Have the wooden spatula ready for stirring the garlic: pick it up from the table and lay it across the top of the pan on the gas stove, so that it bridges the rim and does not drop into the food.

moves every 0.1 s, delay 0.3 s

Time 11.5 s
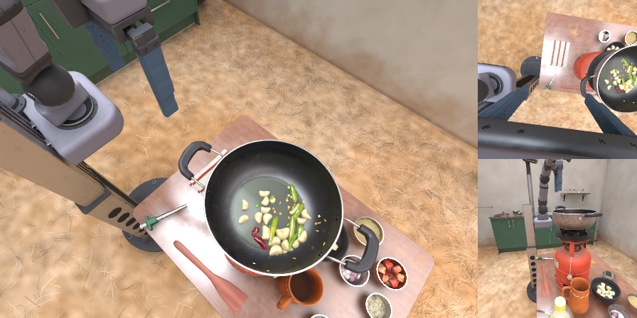C564 R463577318500600500573500431128e405545347

hold
R499504495499502499500
R498509488498505497500
R497514480496508494500
R496519474494510492500
R495523470493511491500
R494526468493512490496
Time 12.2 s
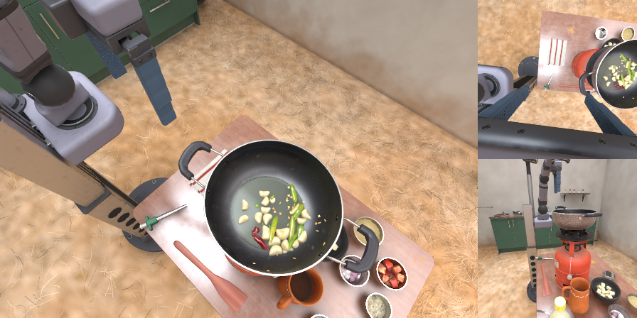C564 R463580314503600498569496428128e403545348

R494529467492512489500
R495530468492512488492
R497532469492512488500
R499534470492512489492
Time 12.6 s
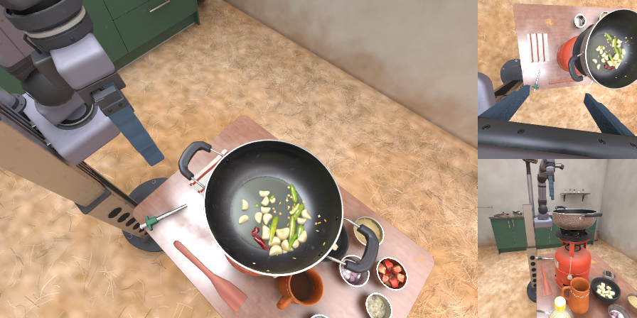C564 R460590301516598486554480418124e391542353

R501537471492513488500
R503539472493513488492
R504542474494512488500
R505545474495512487492
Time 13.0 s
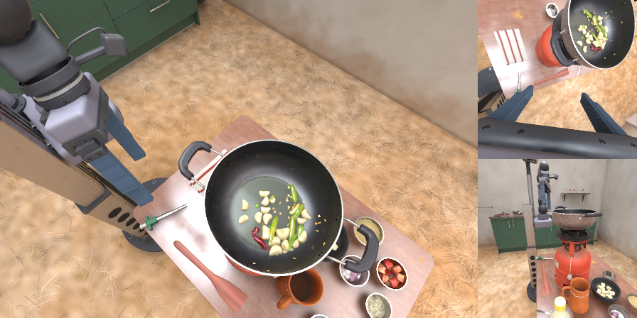C564 R459605288528591471533462414108e383542359

R505547476496512488500
R506548478498511489492
R507550480500511489500
R507550482501511490492
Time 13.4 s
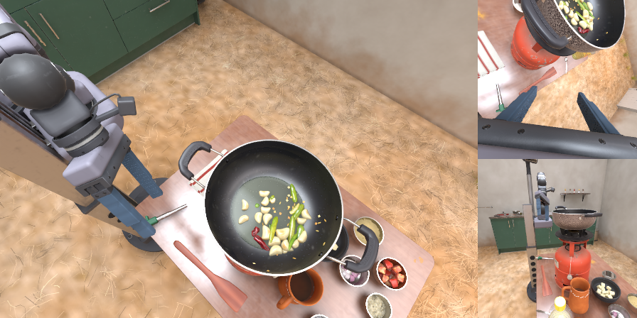C564 R460624276538582458509451413092e382542359

R507551483503511491500
R507551485504510491492
R508552486506510492500
R509552486507509492492
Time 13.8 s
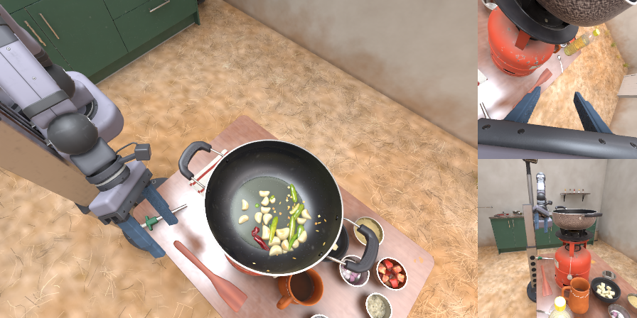C564 R463645268543576451487452413076e392542349

R510552487507509492500
R510552488507509492500
R510552489508509492500
R510552489508509492500
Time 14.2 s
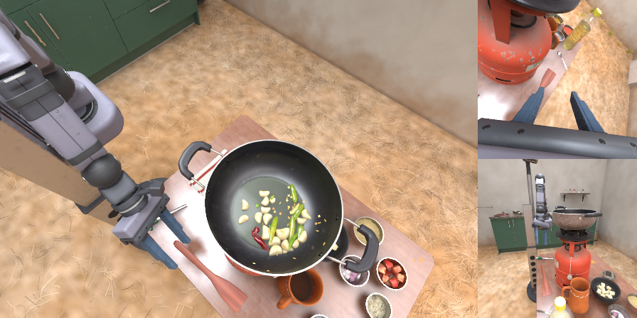C564 R466668262545575452468463413060e406549332

R511552489508508493500
R511552489508508493500
R510549491508508493500
R510544492507508493500
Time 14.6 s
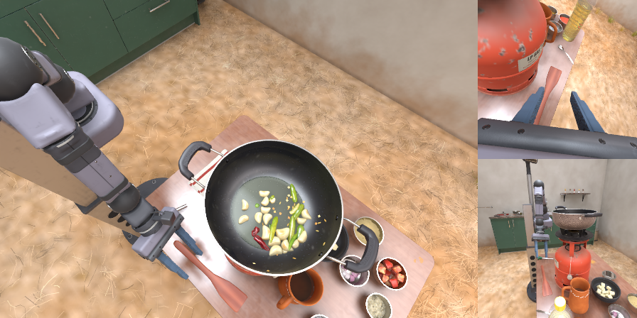C564 R471691257547575454453478415060e417564315

R508537493506507494500
R506530495505505495500
R505522496503503497500
R504515497502503498500
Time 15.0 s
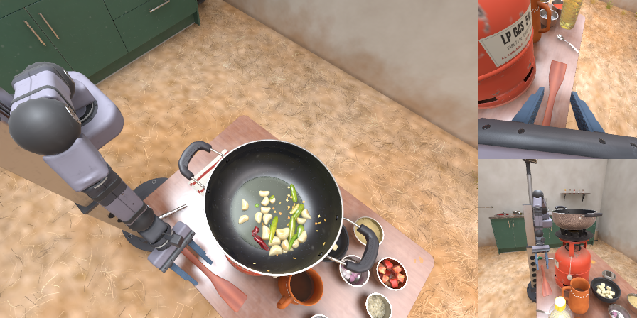C564 R475711253550575457441493419060e425583304

R502509499
hold
R500500500500500499500
hold
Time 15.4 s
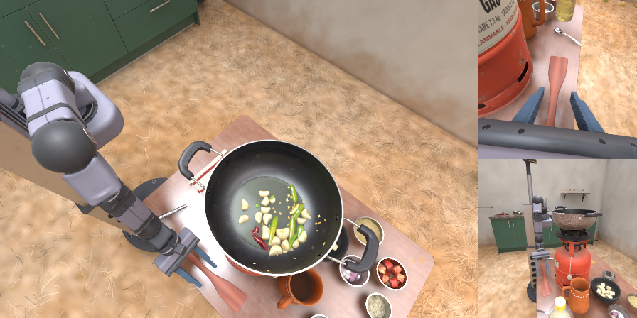C564 R477720251551575458437500422060e427594301

hold
hold
R500502500
R501504501
R502505501
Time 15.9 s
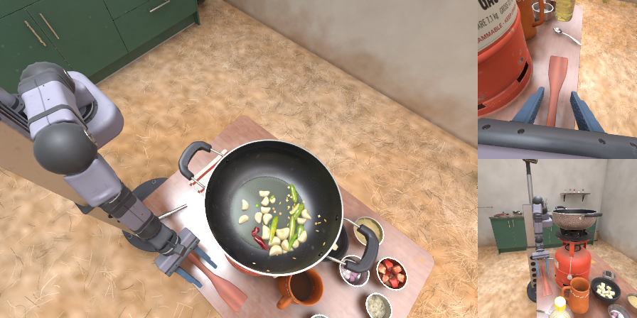C564 R477721251552575458437500423060e427595300

R502505501
R501505502
R501506502
R501506501
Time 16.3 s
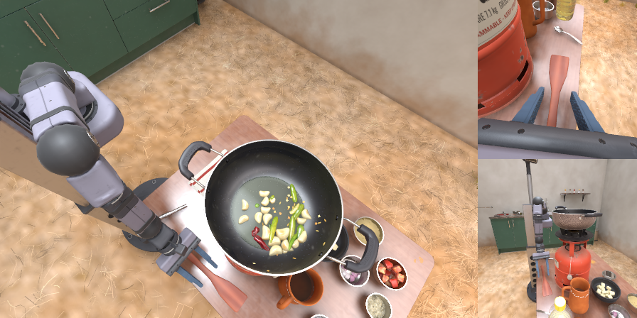C564 R478722251552575458437500422060e427596300

R500505500
R500505500
R500506500
R500506500
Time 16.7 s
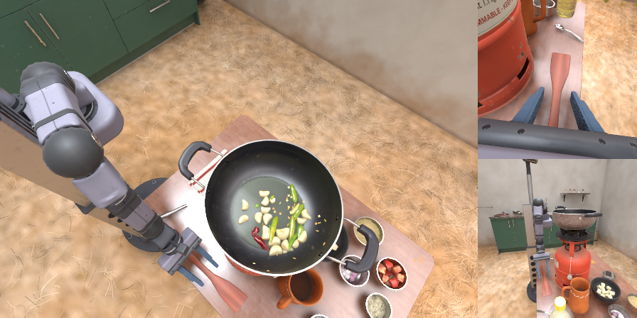C564 R478725252552575458437500423060e428598300

R500506500
R500500500
hold
hold
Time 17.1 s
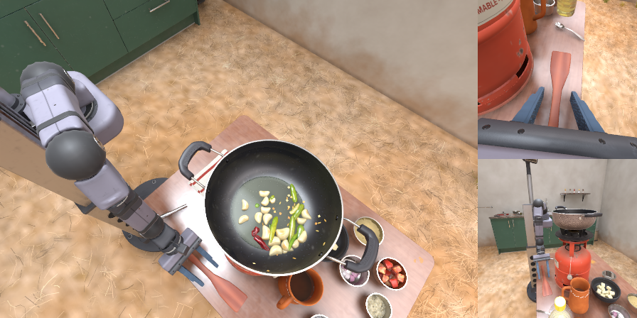C564 R478726252552574458437500423060e428600300

hold
hold
hold
R501500500500500500460
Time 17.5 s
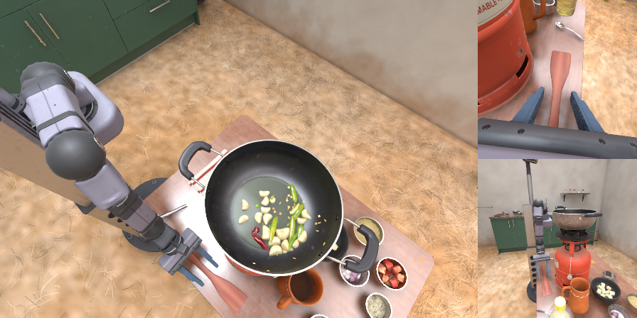C564 R478726252552575458437500423060e428600300

R501500500500500500460
R500500500500500500460
R500500500500500500476
hold
hold
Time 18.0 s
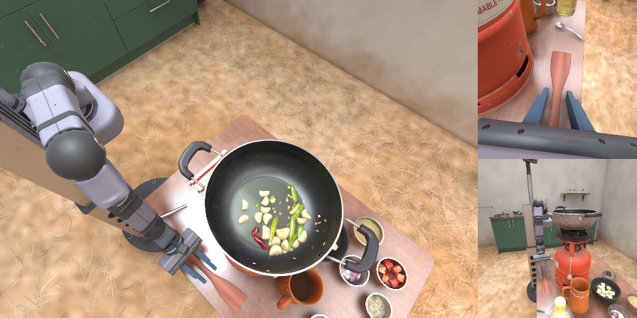C564 R478726252552575458437500423024e429600300

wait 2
R499495500
R499487500501501501500
R499477498501502501500
R498468498500503500500
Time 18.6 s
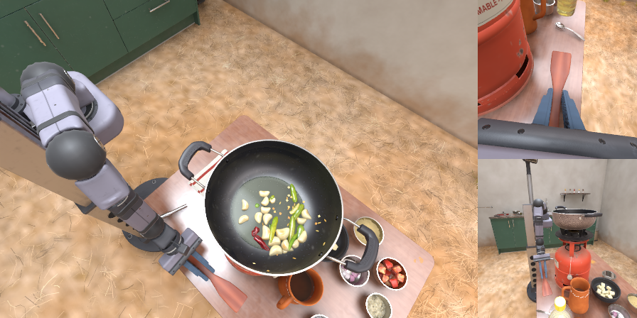C564 R478726252552575458437500423020e429600300

R496458497500503500500
R495450496501504500500
R495447495500505500500
R495447495500505500500
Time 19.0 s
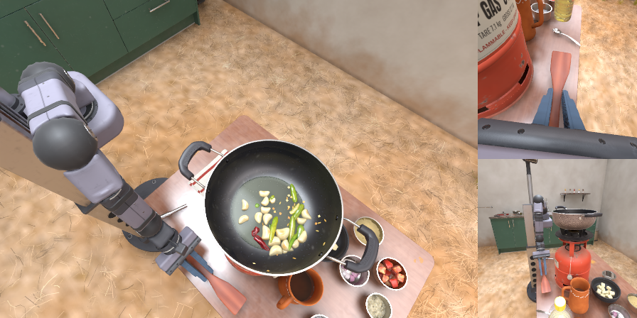C564 R477717252550575457435500424020e427591302

R495448495500505500500
R494447495500505500500
R493447495500505500500
R494447495499505500500
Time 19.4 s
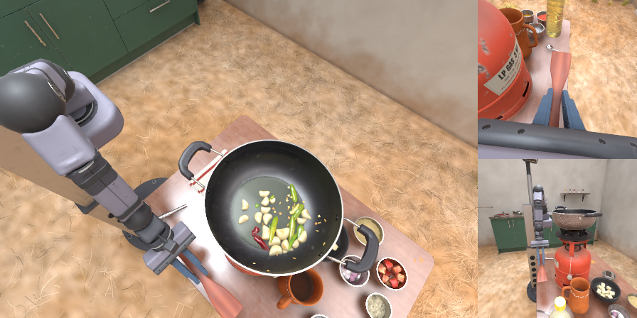C564 R475694250547575454430500429020e421572310

R494448495499505500500
R494448496500504500500
R495453496500504500500
R496458497500504500500
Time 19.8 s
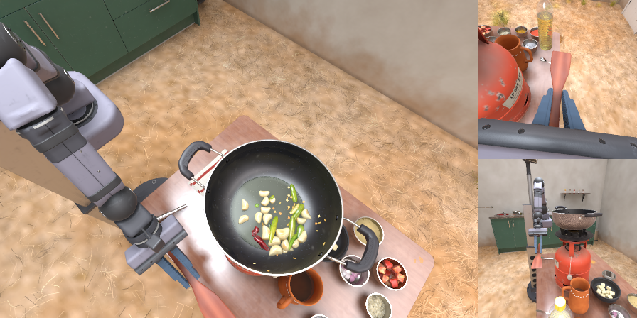C564 R472671247543575450424500435020e413558321

R497459498500503500500
R498453498500503500500
R499448499500504500500
R500447500500504500500
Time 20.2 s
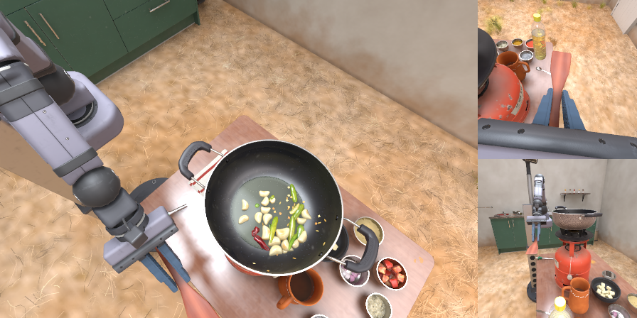C564 R470650246540575447420500440020e405549331

R502447501500504500500
R506448504500504500500
R509449506500504500500
R513450508500504500500
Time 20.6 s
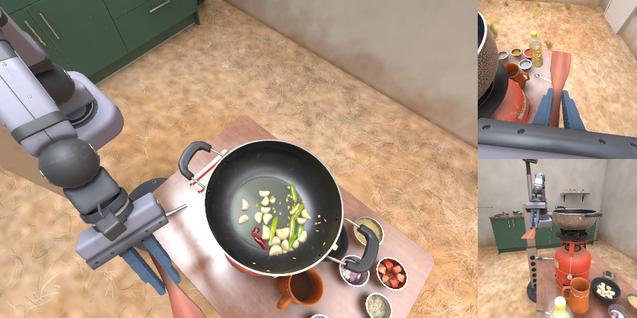C564 R469628246537575445417500444020e399545340

R517452512500503500500
R523456516500503500500
R528463520501504500500
R535471523501504501500
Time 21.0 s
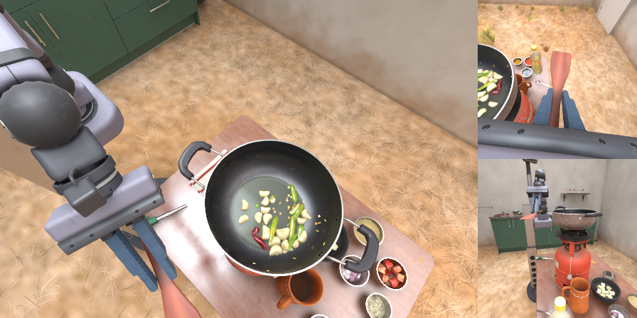C564 R473606248533575443414500449020e397544344

R539479526501504500500
R542488528500505499500
R542497528500506499500
R543506528500507500500
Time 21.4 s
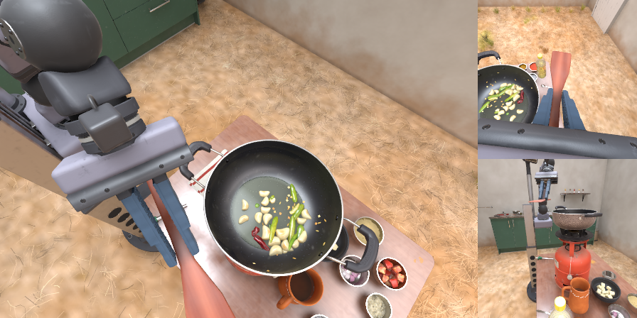C564 R485589257529576442411499454020e404546343

R541513526500507500500
R536518522499507499500
R528521517499507499500
R520521511499507499500
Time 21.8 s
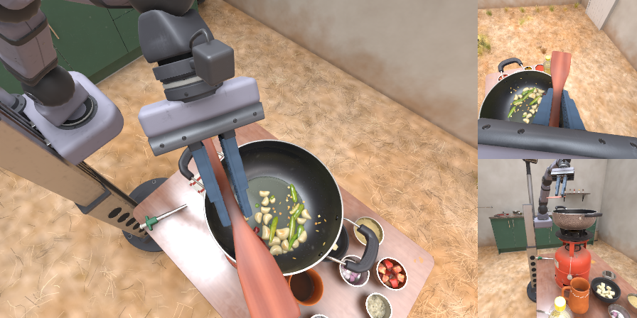C564 R504587269524576440407500463020e419552342

R513519505499507499500
R507514501499505500500
R503508499500503500500
hold
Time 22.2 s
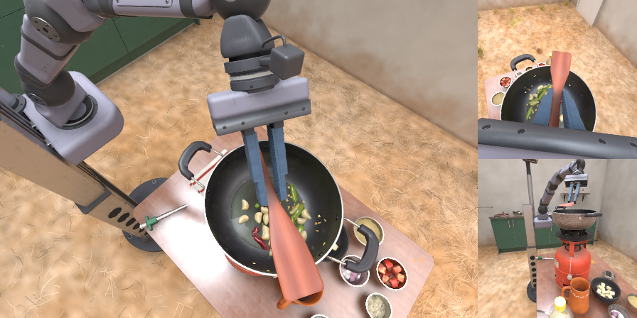C564 R516596277517575437404500474020e433562343

R499501499500501500500
hold
hold
R500500500
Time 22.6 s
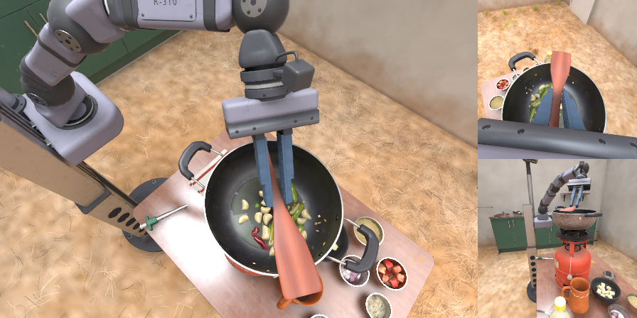C564 R518600277514575435402500479020e437566343

R500502500
R500503500
R500503500
R500504500
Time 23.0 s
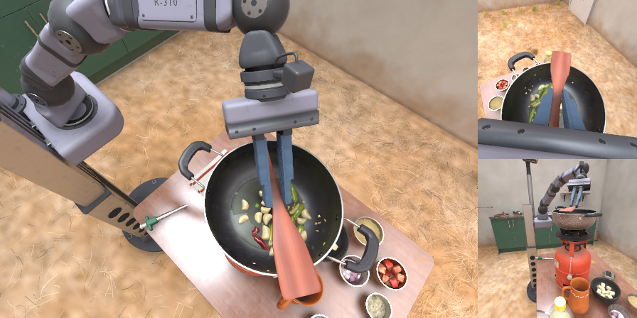C564 R518600277514575435402500480020e438566343

R500504500
R500504500
R500503500
R500502500
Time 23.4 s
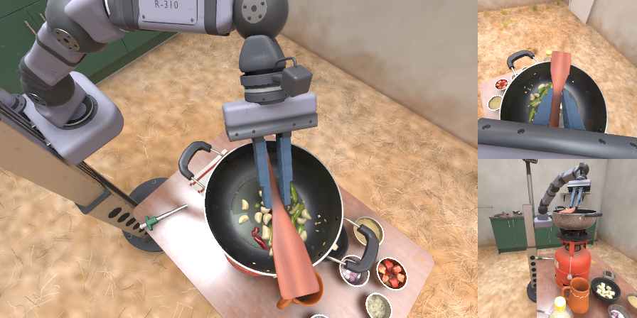C564 R518602277514575435402500480020e437565343

R500502500
R500502500
R500501500
R500501500
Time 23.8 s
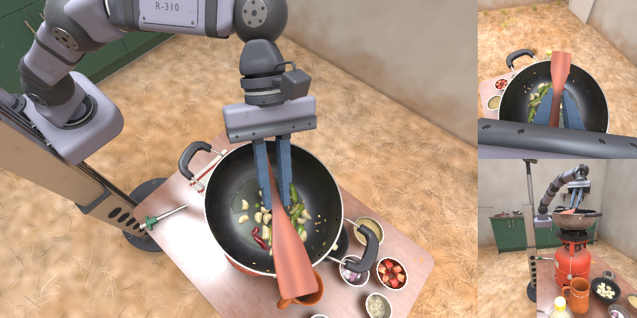C564 R518603277514575435402500480020e437565343

R500502500
hold
R500500500
hold
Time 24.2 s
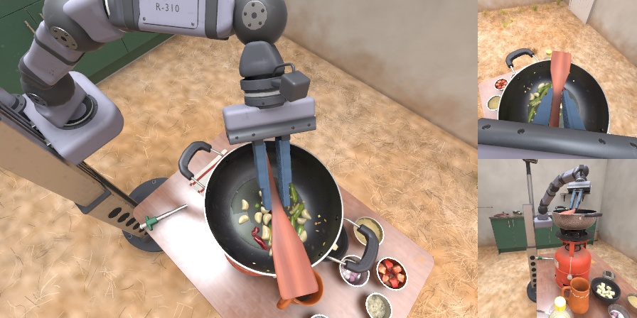C564 R518604277514575435402500480020e436565343

hold
hold
hold
hold
R500500500500500500540
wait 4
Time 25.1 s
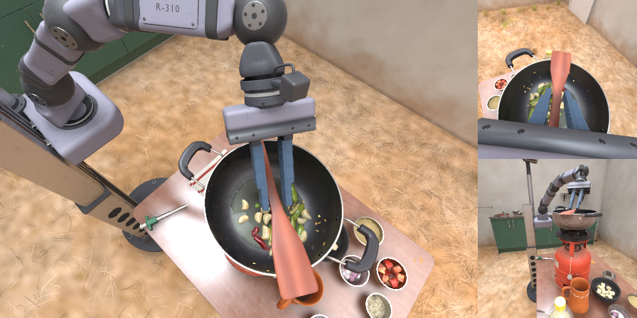C564 R518604277514575435402500480044e436565343

R500495503
R499488507
R497478513
R496467518
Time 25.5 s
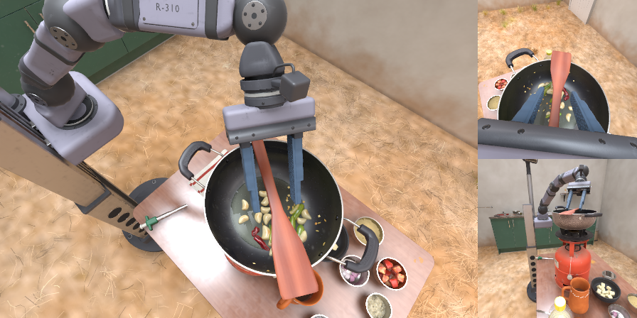C564 R518604277513575435402500480060e436565343

R496467517
R497477512
R498484509
R498485508
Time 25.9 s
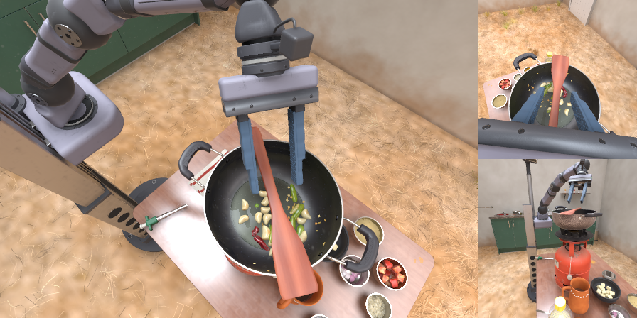C564 R517592283514575435402501480060e437565345

R497488507e521527499
R498495504e515521499
Re505507500
hold
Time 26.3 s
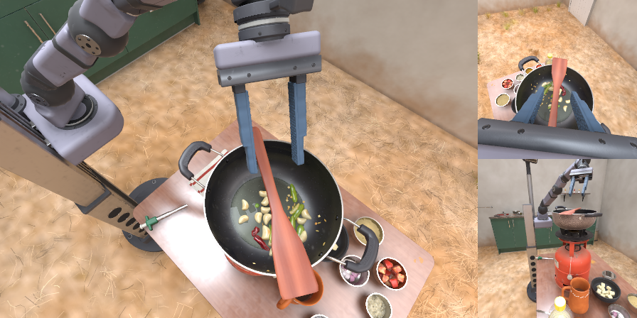C564 R516584287514575435402500480060e442570346

hold
hold
hold
R500500500
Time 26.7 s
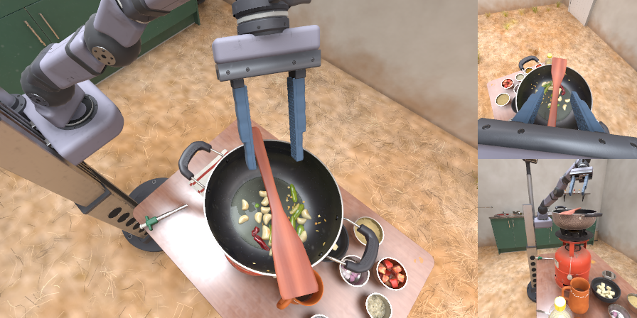C564 R516584288514575435402500480060e446575346

hold
hold
hold
hold
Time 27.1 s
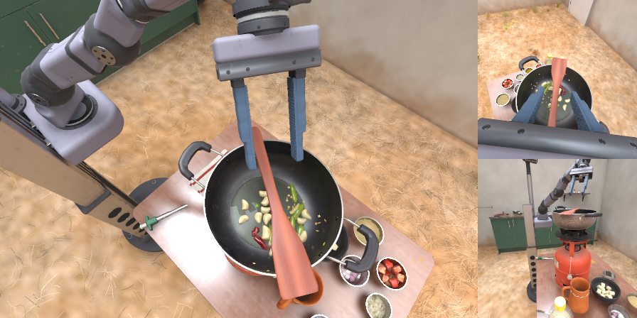C564 R516584288514575435402500480060e446575346

hold
hold
hold
hold
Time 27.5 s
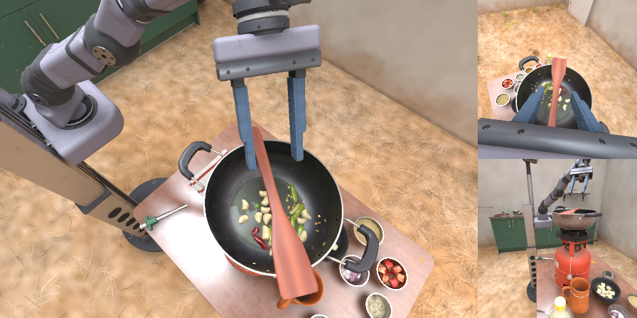C564 R516584288514575435402500480060e446575346

done
